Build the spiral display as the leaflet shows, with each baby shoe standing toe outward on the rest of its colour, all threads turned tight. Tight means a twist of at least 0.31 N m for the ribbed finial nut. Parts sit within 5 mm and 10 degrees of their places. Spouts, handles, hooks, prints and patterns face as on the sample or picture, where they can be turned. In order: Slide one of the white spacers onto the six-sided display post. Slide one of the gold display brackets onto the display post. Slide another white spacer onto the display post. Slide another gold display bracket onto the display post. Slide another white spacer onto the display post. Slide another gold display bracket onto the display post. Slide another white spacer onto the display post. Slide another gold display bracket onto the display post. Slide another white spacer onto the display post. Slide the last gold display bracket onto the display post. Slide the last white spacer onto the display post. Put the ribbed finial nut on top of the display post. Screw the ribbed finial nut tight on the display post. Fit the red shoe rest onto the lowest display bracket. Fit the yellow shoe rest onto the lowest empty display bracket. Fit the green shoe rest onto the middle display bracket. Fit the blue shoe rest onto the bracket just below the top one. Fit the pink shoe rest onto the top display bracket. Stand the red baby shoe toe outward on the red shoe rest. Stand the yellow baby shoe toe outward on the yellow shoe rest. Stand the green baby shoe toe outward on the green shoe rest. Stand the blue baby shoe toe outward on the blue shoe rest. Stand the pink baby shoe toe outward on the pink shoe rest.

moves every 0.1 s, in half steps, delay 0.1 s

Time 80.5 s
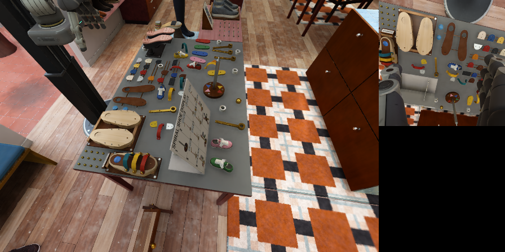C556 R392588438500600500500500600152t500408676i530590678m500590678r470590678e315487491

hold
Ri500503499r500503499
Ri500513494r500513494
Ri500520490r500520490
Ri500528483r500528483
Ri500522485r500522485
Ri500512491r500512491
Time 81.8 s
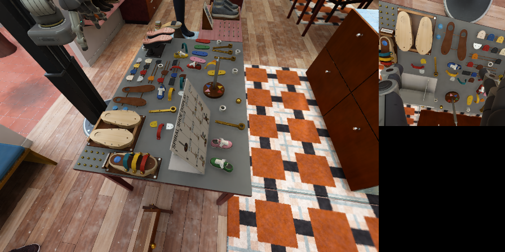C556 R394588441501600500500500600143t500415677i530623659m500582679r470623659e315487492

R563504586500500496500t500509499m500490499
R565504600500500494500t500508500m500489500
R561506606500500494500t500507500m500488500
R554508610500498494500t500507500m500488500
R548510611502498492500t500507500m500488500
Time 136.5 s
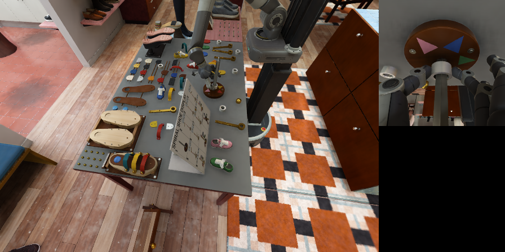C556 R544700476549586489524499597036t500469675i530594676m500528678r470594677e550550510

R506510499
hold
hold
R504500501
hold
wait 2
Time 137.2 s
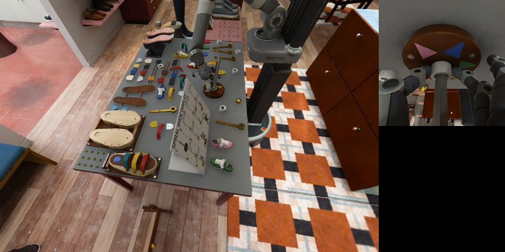C556 R544701476549587489525499597036t500469675i530594676m500528678r470594677e549550510

R504500501
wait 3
Rt500510498m500485496
Rt500503499m500495499
Rt500499500m500501500
Rt500498500m500502500
Rt500497500m500503500
Rt500496500i500502499m500505500r500502499
R503502500t500493500i500515492m500507500r500515492
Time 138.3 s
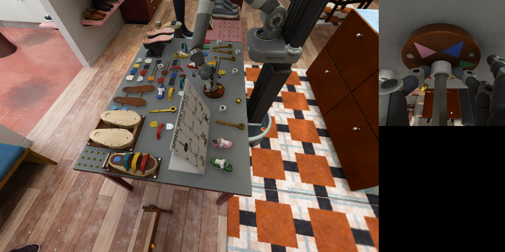C556 R544701476549587489525499597045t500464676i530595676m500533679r470595676e550550510

Rt500496500i500520489r500520489
Ri500522486r500522486
Ri500516489r500516489
R500496500i500511491r500511491
R486476502
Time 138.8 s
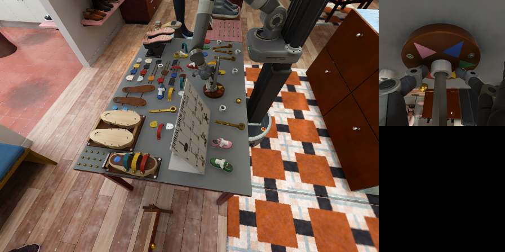C556 R544701477549587489525499597053t500461676i530621660m500537679r470621660e550550510

R473456510i500503497r500503497
R463448538498502499500
R460454570498504499500t500498500m500501499
R465468598500506500500
R472480610500508500500m500501500e486524561
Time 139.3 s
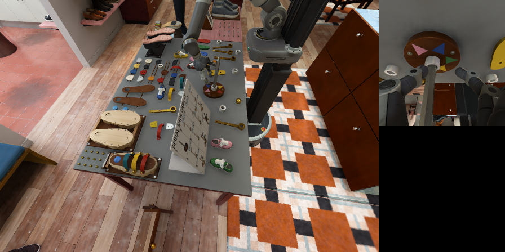C556 R533688494548587487528499596054t500460676i530624657m500538678r470624657e555542518

R477486616500508500500e484530564
R482488619500508500500e483532559
R489488620500506500500e482532556
R495488619500506500500e484534554
R502490619501508498500e485536553
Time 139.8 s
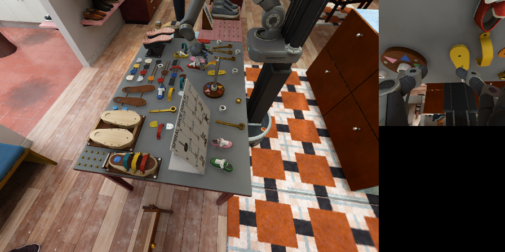C556 R529684527547586482535500594055t500460676i530624657m500539678r470624657e559541535

R506490619500510500500e488538552
R515492618500508500500e489536554
R525492618502508501500e490536552
R534494615502508501500e493536551
R540494614500508500500e495536553
